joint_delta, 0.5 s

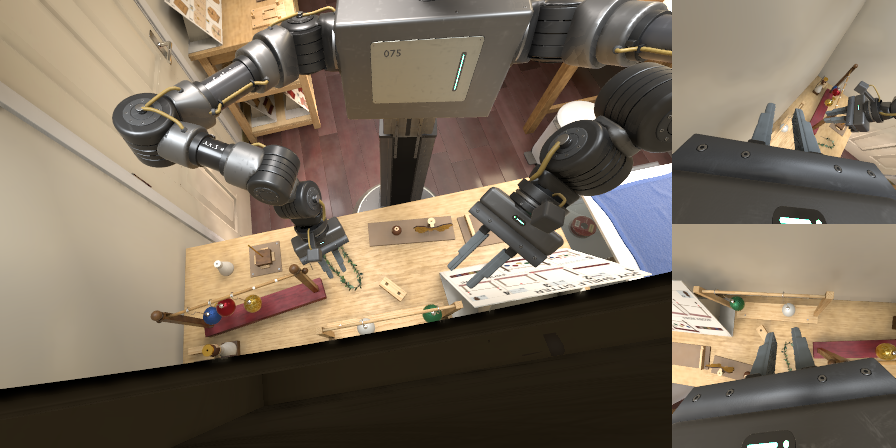R joints 107 40 -108 125 -57 -17 -39, 530 -177 388, 43 28 -86, 52 -85 -1, 22. L joints 121 34 -97 117 -46 -9 -46, 574 57 610, 58 -58 -58, -70 -71 0, 26. Torso joints 921. Base. Camera 700 -60 1104, -36 -16 -92, -9 99 -14

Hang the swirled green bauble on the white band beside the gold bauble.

R467266482470464366741500 L500500500500500500500500 B500500500
